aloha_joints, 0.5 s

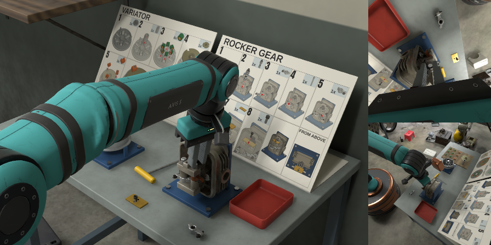R joints -9 7 94 11 73 -67, 737 149 133, 6 20 -98, -96 28 0, 16. Camera -2 -428 756, 67 56 -49, 64 -77 0
[-0.157, 0.130, 1.647, 0.197, 1.276, -1.177, 0.15]

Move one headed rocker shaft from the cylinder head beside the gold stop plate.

[-0.157, 0.134, 1.668, 0.199, 1.254, -1.186, 0.15]
